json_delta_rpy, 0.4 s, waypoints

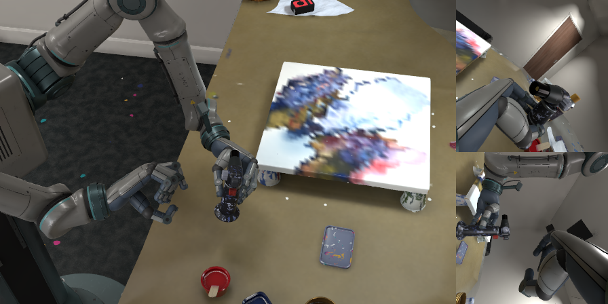R 509 171 1031, 82 41 -39, -17 84 51, 13, tips 17 26 104, 17 70 105, 6 37 87, -9 31 78, -19 33 70. L 502 314 913, 52 -83 -18, -83 -55 13, 28, tips 14 -17 122, 23 -60 122, 3 -59 125, -13 -56 120, -28 -54 107. Camera 1021 -245 1831, -48 50 -72, 75 66 -4

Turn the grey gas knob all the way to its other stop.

{"right": {"position": {"x": 11.6, "y": 11.4, "z": -0.7}, "rotation": {"roll": -8.2, "pitch": -9.0, "yaw": 12.8}, "thumb": {"thumb_x": 0.0, "thumb_y": 0.1, "thumb_z": -0.4}, "index": {"index_x": -0.1, "index_y": 0.2, "index_z": 0.1}, "middle": {"middle_x": 0.0, "middle_y": 0.0, "middle_z": 0.1}, "ring": {"ring_x": -0.1, "ring_y": 0.1, "ring_z": 0.4}, "little": {"little_x": 1.2, "little_y": -0.6, "little_z": 0.9}}, "left": {"position": {"x": 48.4, "y": -20.7, "z": 14.5}, "rotation": {"roll": -1.4, "pitch": 1.6, "yaw": 0.3}, "grip": 0.14, "thumb": {"thumb_x": 3.8, "thumb_y": -41.4, "thumb_z": -17.0}, "index": {"index_x": -2.5, "index_y": 21.9, "index_z": -8.3}, "middle": {"middle_x": 2.8, "middle_y": 21.8, "middle_z": -11.9}, "ring": {"ring_x": 1.2, "ring_y": 3.4, "ring_z": -1.5}, "little": {"little_x": -0.1, "little_y": 0.0, "little_z": 0.0}}}
